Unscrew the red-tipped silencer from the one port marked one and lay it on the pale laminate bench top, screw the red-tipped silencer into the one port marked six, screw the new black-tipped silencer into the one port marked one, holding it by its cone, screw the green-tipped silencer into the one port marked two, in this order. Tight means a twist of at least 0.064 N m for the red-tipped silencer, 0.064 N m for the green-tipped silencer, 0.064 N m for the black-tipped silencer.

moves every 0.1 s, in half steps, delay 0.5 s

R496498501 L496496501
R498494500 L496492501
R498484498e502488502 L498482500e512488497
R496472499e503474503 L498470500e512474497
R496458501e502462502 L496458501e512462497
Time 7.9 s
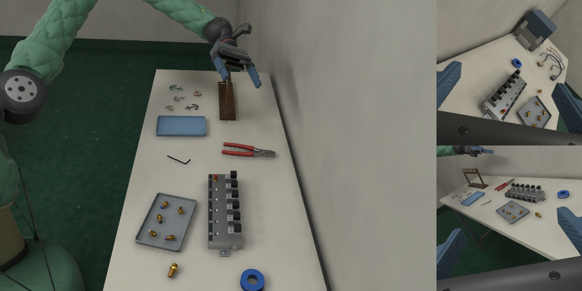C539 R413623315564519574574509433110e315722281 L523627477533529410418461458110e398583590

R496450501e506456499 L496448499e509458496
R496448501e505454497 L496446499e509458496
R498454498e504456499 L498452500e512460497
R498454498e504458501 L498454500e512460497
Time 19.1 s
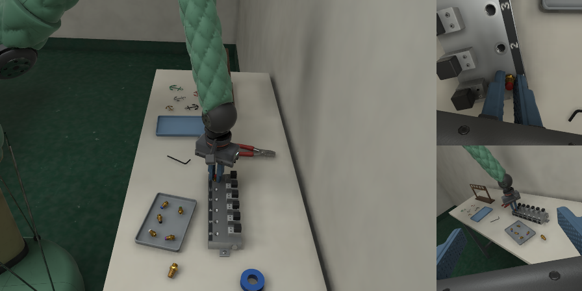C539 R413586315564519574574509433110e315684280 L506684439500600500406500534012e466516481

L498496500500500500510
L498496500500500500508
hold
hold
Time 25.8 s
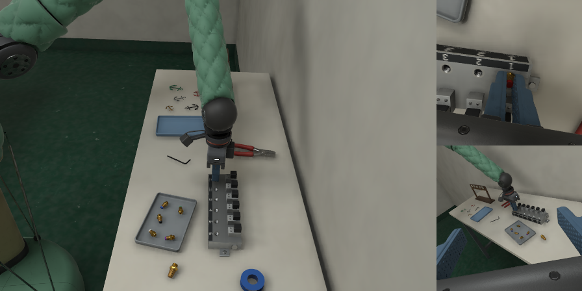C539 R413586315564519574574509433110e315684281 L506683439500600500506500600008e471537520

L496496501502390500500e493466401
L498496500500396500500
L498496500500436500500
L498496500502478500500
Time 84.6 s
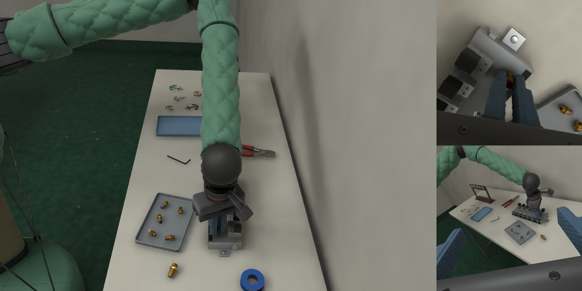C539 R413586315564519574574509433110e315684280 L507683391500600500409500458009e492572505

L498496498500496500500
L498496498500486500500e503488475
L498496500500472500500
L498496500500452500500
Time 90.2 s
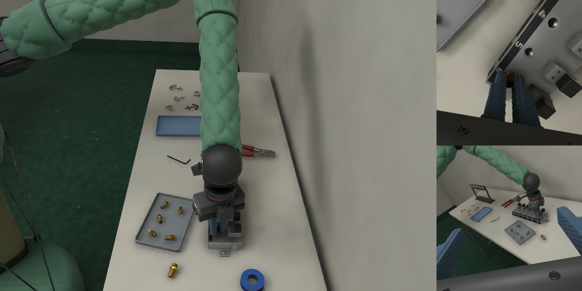C539 R413586315564519574574509433110e315684280 L507683391500600500592500540009e489559497

L498498500500612498500
L498498500500610498500
L498498500500610498500e508522498
L498498500500608500500
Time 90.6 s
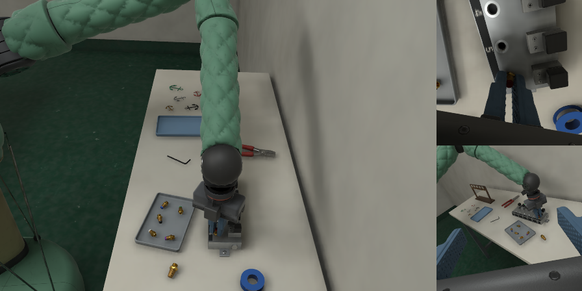C539 R413586315564519574574509433110e315684280 L507683391500600500586500449009e490563500

L498498500500604500500
L498498500500604498500
L498498500500608498500e507520494
L498498500500606500500
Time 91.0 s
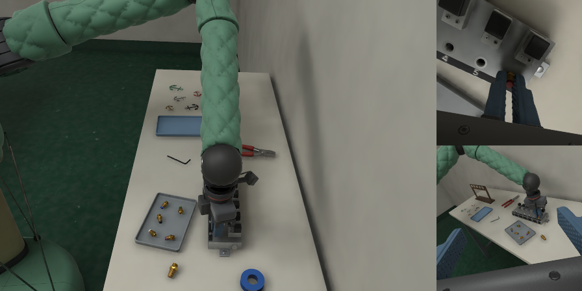C539 R413586315564519574574509433110e315684280 L507683391500600500518500402009e491566502

L498498500500590500500
L498498500500546500500
hold
hold
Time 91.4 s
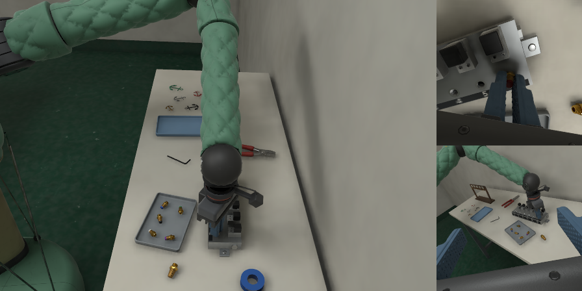C539 R413586315564519574574509433110e315684280 L507683391500600500450500413009e491569503

L498498500500500500510
L498498500500500500507
hold
hold
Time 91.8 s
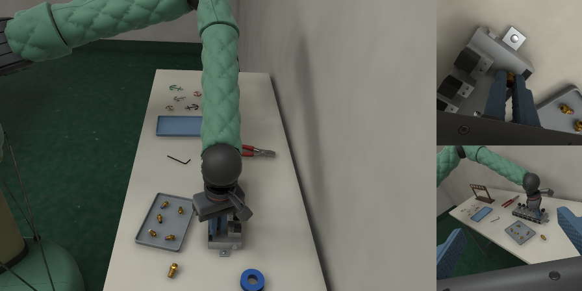C539 R413586315564519574574509433110e315684280 L507683391500600500409500458009e492572504

hold
L496494501500488498500e502492481
L498496500500474498500
L498496498500454500500
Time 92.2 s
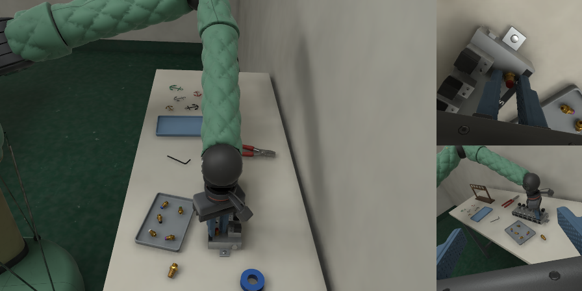C539 R413586315564519574574509433110e315684280 L507683392500600500409500458016e492572504

L498496500500432500500
L498496500500412500500
L496496501500398500500
L496494499500390500500
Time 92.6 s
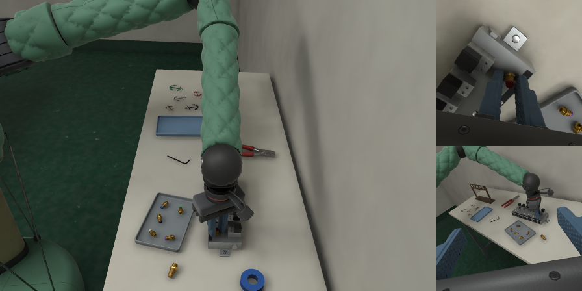C539 R413586315564519574574509433110e315684280 L507683392500600500412500453016e492571504

L498496500500388500500
L498496500500390500500
L498496500500388500500
L498496500500388500500e502490471
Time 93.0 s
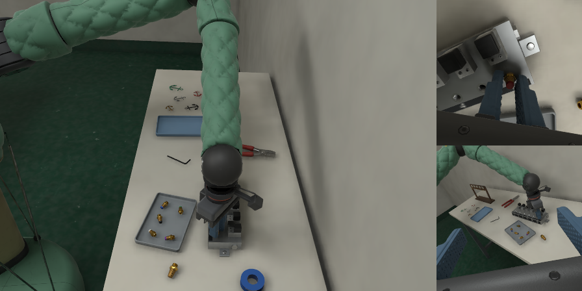C539 R413586315564519574574509433110e315684280 L507684392500600500450500413016e491568503

L496496501500390500500
L496496501500388500500
L498496500502388500500
L498496500502388500500
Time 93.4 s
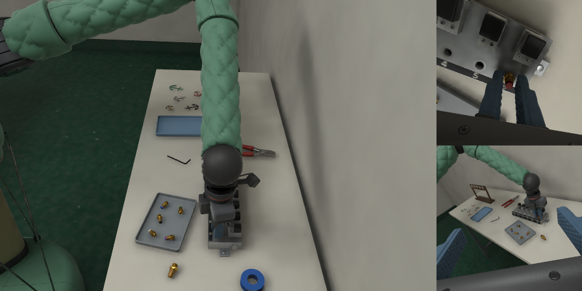C539 R413586315564519574574509433110e315684280 L507683391500600500533500405016e490564500

L498496500500390500500
L498496500500392500500
L498496500500390500500
L496496501500388500500
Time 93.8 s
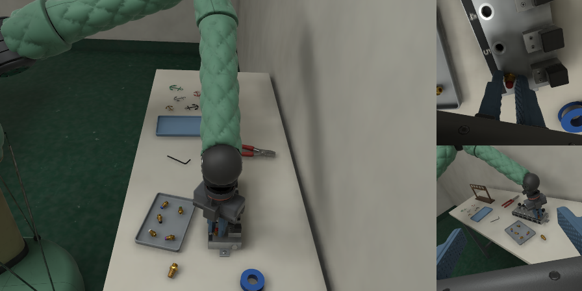C539 R413586315564519574574509433110e315684280 L507683392500600500592500462016e489560498

L496496501500388500500
L498496500500388500500
L498496498500390500500
L498496500500388500500
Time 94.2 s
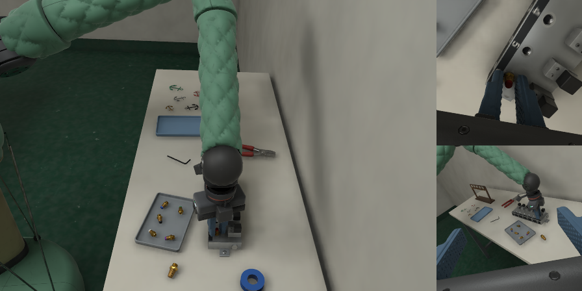C539 R413586315564519574574509433110e315684280 L508683391500600500590500543016e488554493

L496496501500390500500
L496496501500392500500
L498496500500388500500e484466434
L498496500500388500500
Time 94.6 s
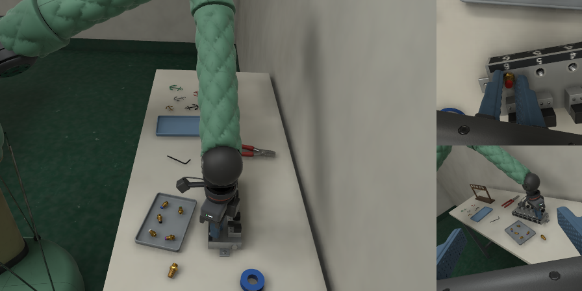C539 R413586315564519574574509433110e315684280 L507683391500600500528500596016e486547488

L496496499500392500500
L498496500500428500500
L498494500500470500500
hold
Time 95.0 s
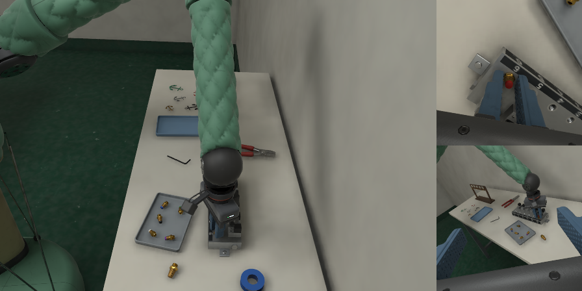C539 R413586315564519574574509433110e315684280 L507683391500600500447500585016e482539479

hold
L498496500502500498484
L498496500502502498500e514522499
L498496498500514500500e526538525
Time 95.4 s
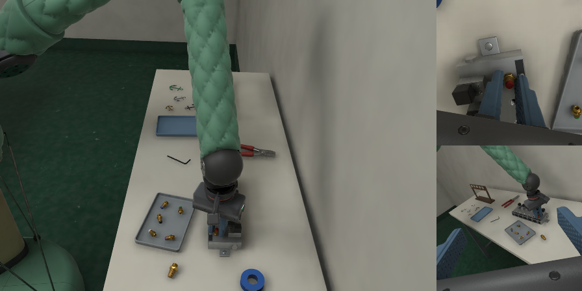C539 R413586314564519574574509433110e315684280 L507683391500600500407500537016e477530468

L498496500500530500500e534556546
L496496499500552500500e547584574
L498496498498572500500e544586572
L498496498498592500500
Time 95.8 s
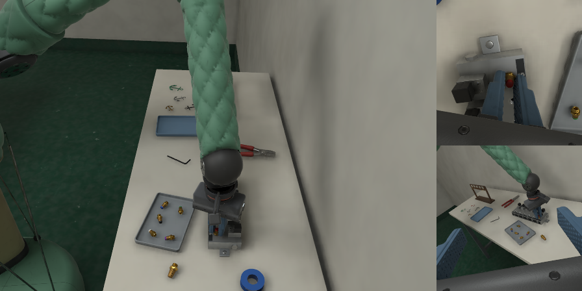C539 R413586315564519574574509433110e315684280 L507683392500600500406500535009e477530467

L496496499500604500500
L496496499500608500500
L496496499500608502500
L496496501500606502500e516536507
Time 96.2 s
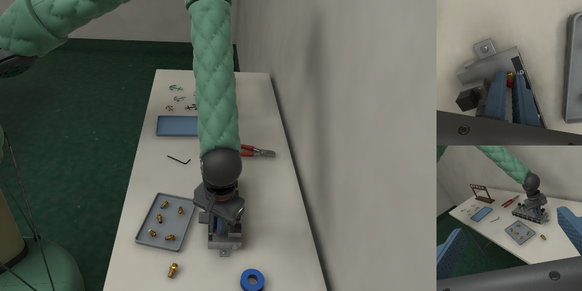C539 R413586315564519574574509433110e315684280 L507683392501600501421500561009e482539479

L496496501500600500500e510522498
L496496501500602500500
L496496501500608502500
L496496501500610502500
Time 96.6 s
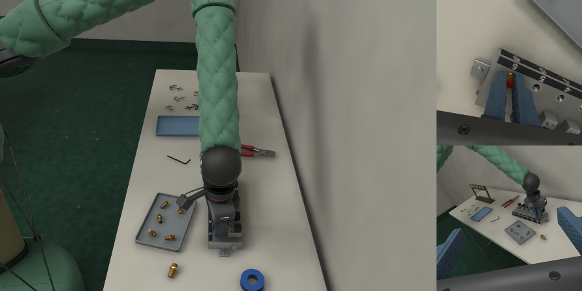C539 R413586314564519574574509433110e315684280 L508683391501600500487500599009e486549489

L497496503500612500500
L497496503502612500500
L497498503502610500500
L498498502502610500500
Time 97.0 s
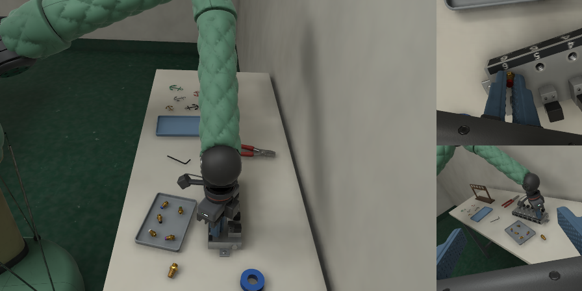C539 R413586315564519574574509433110e315684280 L508683391501600500561500579009e488554494

L498498502500612500500
L498498502500612500500
L498498502502610498500
L498498502502608498500
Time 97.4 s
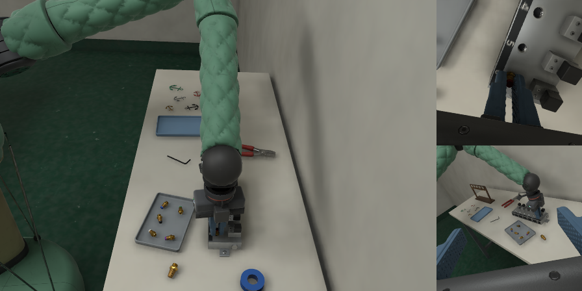C539 R413586315564519574574509433110e315684280 L507683391500600500598500517009e489560498

L500498502502610500500
L500498502500612500500e509524494
L500498502500610500500
L500498502500610498500
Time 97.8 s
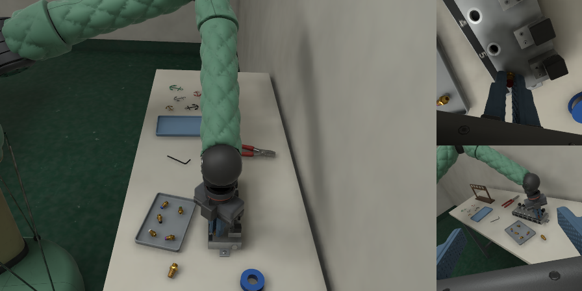C539 R413586315564519574574509433110e315684280 L507683391500600500571500430009e490564500

L500498500500608498500
L500498500500606498500e507518492
L500498500500606498500
L500498500500582500500
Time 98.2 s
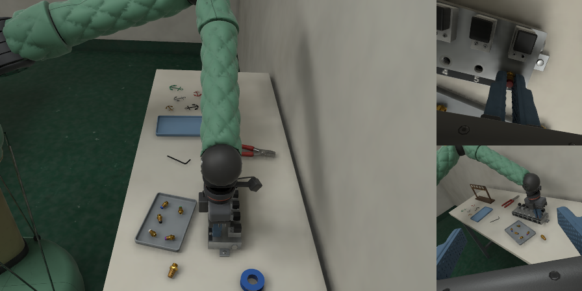C539 R413586315564519574574509433110e315684280 L507683391500600500496500400009e491567502

L500498500500538500500
L500498500500510498500
hold
hold
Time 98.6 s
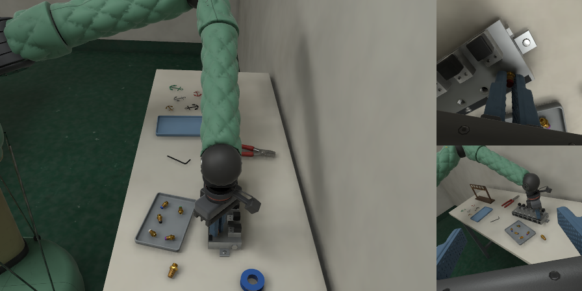C539 R413586315564519574574509433110e315684280 L507683392500600500424500435008e492570504

L498496500500500500500
hold
hold
hold
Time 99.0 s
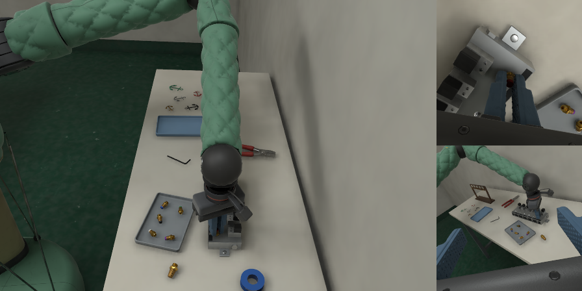C539 R413586315564519574574509433110e315684280 L507683392500600500409500458009e492571504

L496496501500500500500
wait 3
L496496501500500500510
L496496501500500500507
hold
hold
L498496500500496500500
L500498498500482498500e502486473
L500498498500466498500
L500496498500446500500
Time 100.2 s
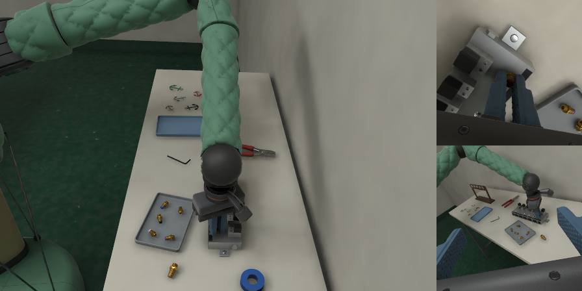C539 R413586315564519574574509433110e315684280 L507683392500600500409500459010e492571504

L498496500500426500500
L498496500500410500500
L496496501500398500500
L496496501500392500500
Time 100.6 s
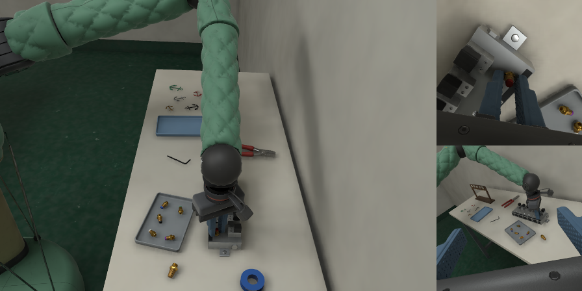C539 R413586315564519574574509433110e315684280 L507684392500600500412500453016e491570503

L498496500500394500500
L498496500500392500500e503492475
L498496500500392500500
L496496501500394500500
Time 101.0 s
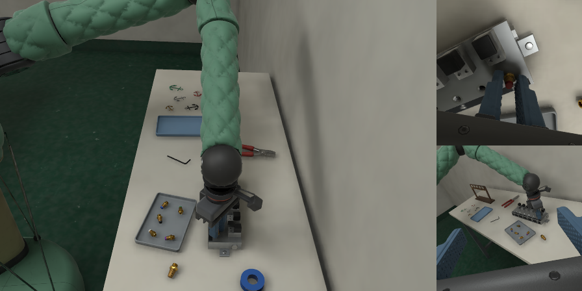C539 R413586315564519574574509433110e315684280 L507684391500600500448500415016e491566502

L496496501500394500500
L498496500502392500500
L498496500500390500500
L498496500500392500500
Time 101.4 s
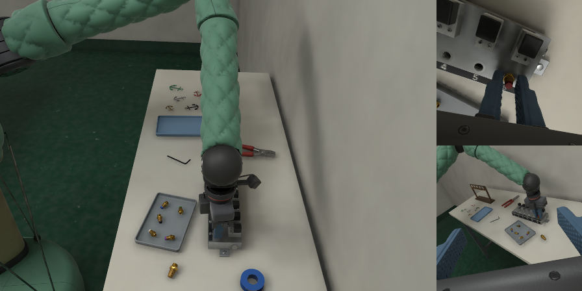C539 R413586315564519574574509433110e315684280 L507683391500600500527500404016e490563499

L498496500500390500500
L498496500500392500500
L496496501500388500500
L496496501500386500500
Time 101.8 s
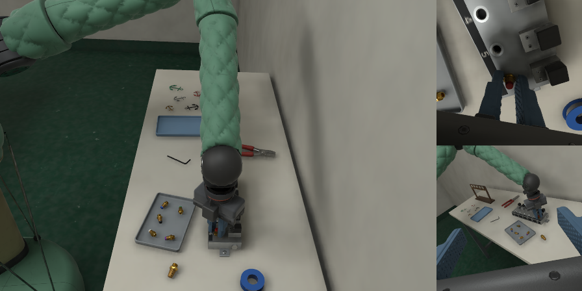C539 R413586315564519574574509433110e315684280 L507684391500600500589500454016e489558496

L498496500500386500500
L498496498500386500500
L498496498500386500500
L496496501500386500500
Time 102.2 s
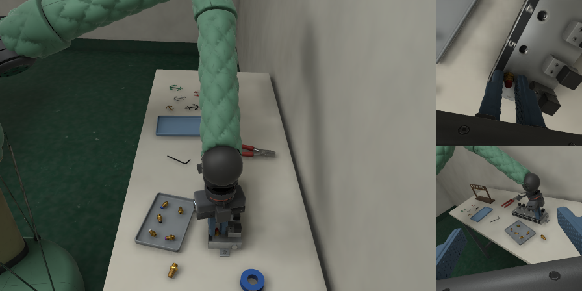C539 R413586315564519574574509433110e315684280 L508684392500600500594500534016e488552492

L497496503500388500500e485466438
L496496501500386500500
L498494498502386498500
L498496500502388500500
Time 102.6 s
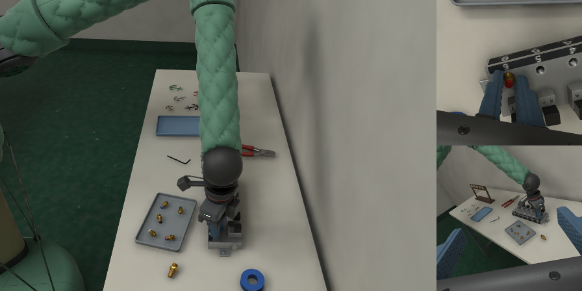C539 R413586315564519574574509433110e315684280 L507684391500600500536500593016e485545485

L498496500500388500500e490490455
L498496502500414498500e502506481
L498496502500456498500
R498496502 L498496500500488500500
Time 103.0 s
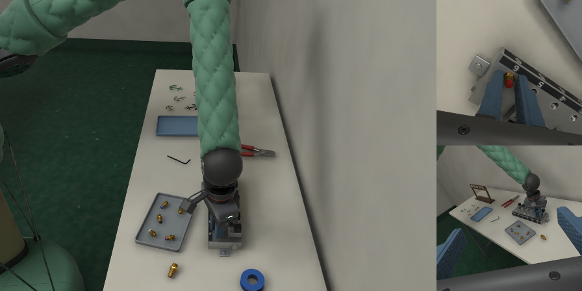C539 R413586315564519574574509433110e315684280 L507684391500600500451500587016e480535475

hold
hold
L496496499498500500484e513518501
L496496501498502500500e517526513
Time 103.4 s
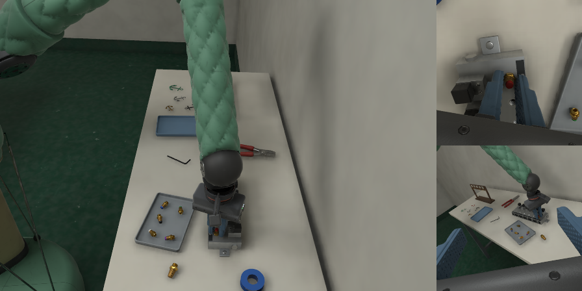C539 R413586314564519574574509433110e315684280 L507684391500600501404500528016e476530467

L497496503500514500500e526538527
L496496501500530500500e534554546
L496496501500550500500e547582574
L498496500500570500500e544586570
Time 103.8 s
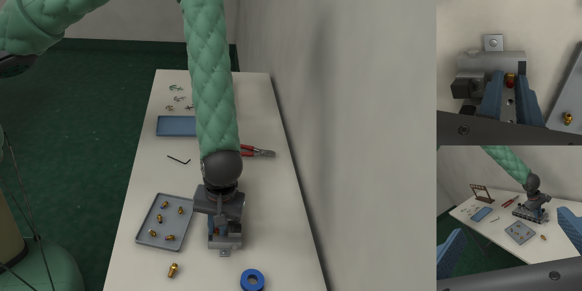C539 R413586315564519574574509433110e315684280 L508684391500600501403500523016e477530467

L498496502500588500500
L498496500500602500500
R495498497 L498498500500606500500
R496498499 L498498500500610500500
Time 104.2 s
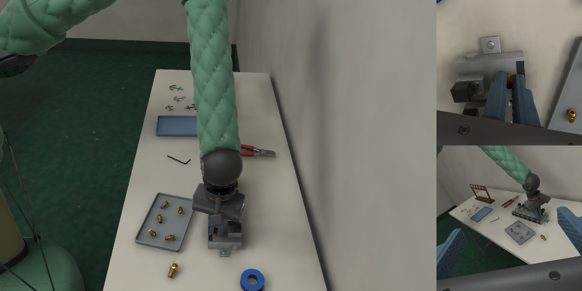C539 R413586314564519574574509433110e315684280 L507683391500600500406500533009e480535475

L498498500498604500500e513528501
L498498500500598500500
L498498500500600498500
L498498500500606498500
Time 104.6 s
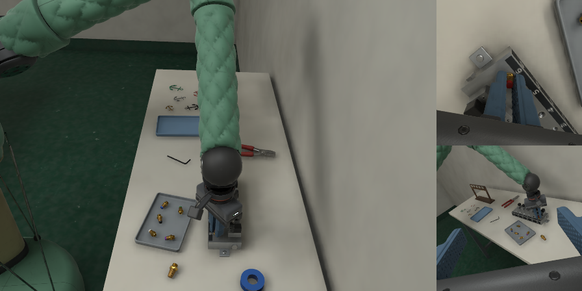C539 R413586315564519574574509433110e315684280 L507683391500600500436500577009e486548488

L498498500500608500500
L498498500500610500500
L498498500500608500500
L498498500500608498500
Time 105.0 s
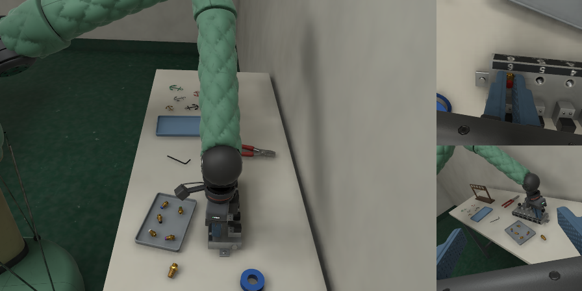C539 R413586315564519574574509433110e315684280 L507683391500600500511500599009e488553493

L498498498500608498500
L498498498500608500500
L498498498500608500500
L498498500500608498500
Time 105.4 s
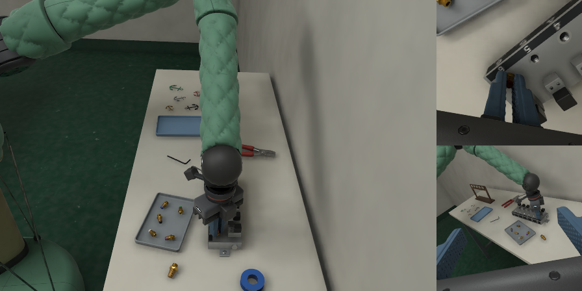C539 R413586315564519574574509433110e315684280 L507683392500600500585500553009e489559497

L498498500500610498500
L496498501500608500500e507524496
L496498501500608500500
L496498501500608500500
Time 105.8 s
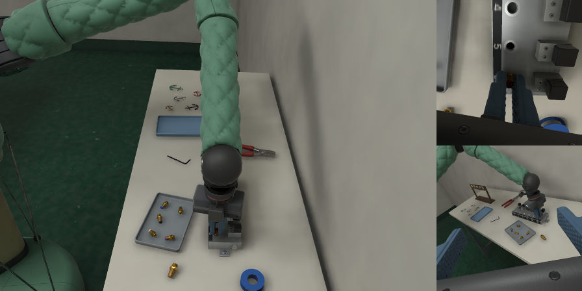C539 R413586315564519574574509433110e315684280 L507683392500600500596500473009e490563500

L496498499500594500500e503490475
L496498499500572500500e497458456
L496498501500550498500e497464458
L496498501500534500500
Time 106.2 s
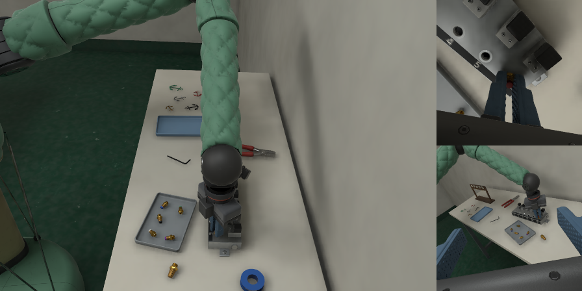C539 R413586314564519574574509433110e315684280 L507683391500600500546500411009e491566502

L496498501500526500500
R498496502 L496498501500520500500
L496498501500512500500
hold
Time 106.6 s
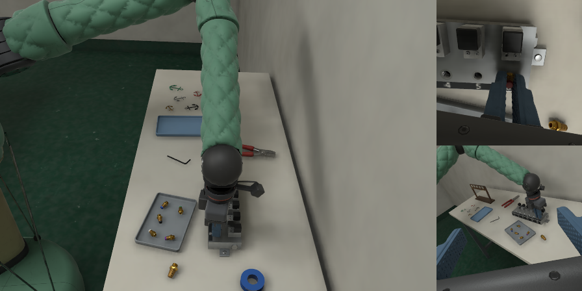C539 R413586315564519574574509433110e315684280 L507683391500600500479500402009e490563500

hold
L496498501500510500500
L496498501500522500500
L496498501500526500500
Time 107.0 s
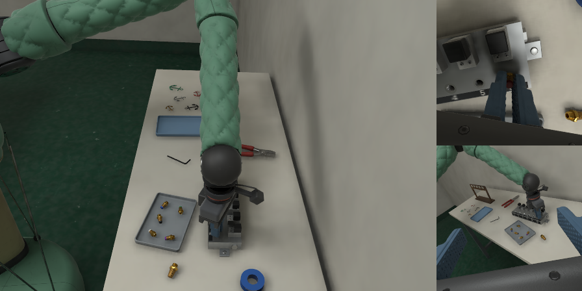C539 R413586315564519574574509433110e315684280 L507683391500600500458500409009e490562499

L496498501500522500500
L496498501500514500500
hold
hold
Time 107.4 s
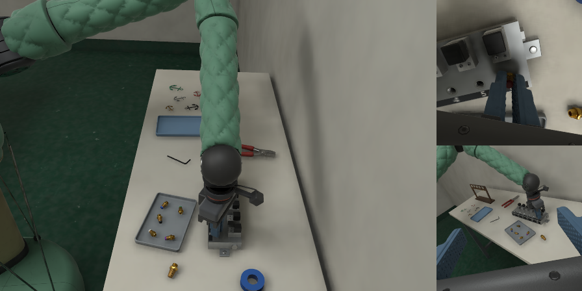C539 R413586315564519574574509433110e315684280 L507683391501600500453500412009e490562499

L496498501500528500500
L496498501502556500500
L496498501502566500500
L498498500500560500500
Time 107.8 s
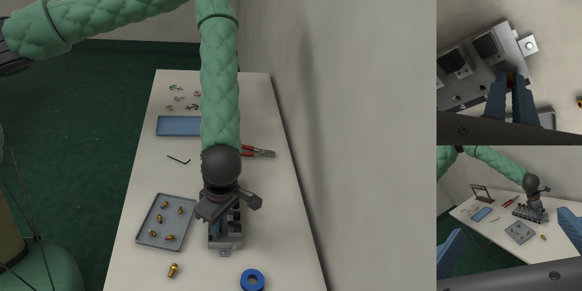C539 R413586315564519574574509433110e315684280 L507683391501600499440500420009e490563500

L498498500500538500500
L498498500500514500500
hold
hold
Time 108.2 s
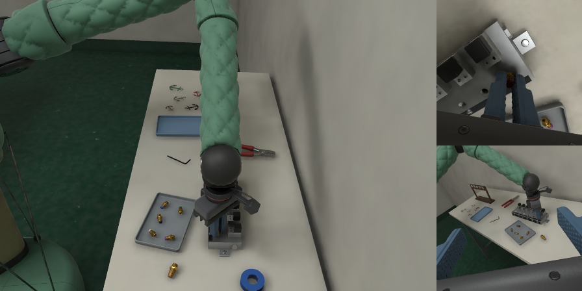C539 R413586315564519574574509433110e315684280 L507683391501600500424500435009e490564500

L498498500500500500513
hold
hold
hold
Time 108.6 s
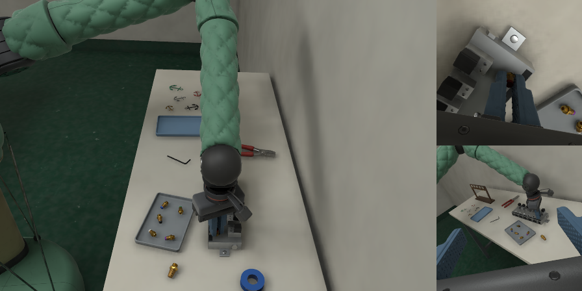C539 R413586315564519574574509433110e315684280 L507683391500600500409500459008e491565501

hold
hold
hold
L492482502500496500503
L486468503498490498500
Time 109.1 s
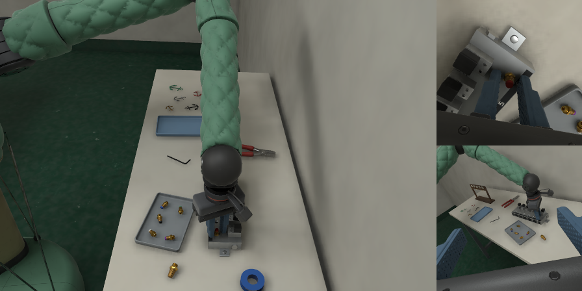C539 R413586315564519574574509433110e315684280 L507684391500600500409500459021e491565501

L480468504490470494500
L477474505486450491500
L477480505485444489500
L475484505487440486500e495492505
L475488505489438486500e497490497
L477488505490440484500e499484486
